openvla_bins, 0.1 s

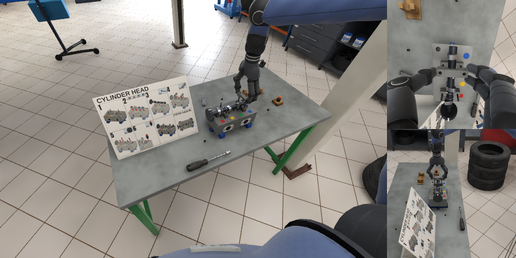R 246 -168 851, 1 67 74, 42 67 -61, 64, tips 0 -43 176, 15 43 178, -15 43 178. Base. Head -12 49. Camera 1540, 0 -65 -76

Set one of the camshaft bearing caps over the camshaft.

128 129 129 128 128 128 82 128 128 128 128 128 128 128 128 128 128 128 128 128 128
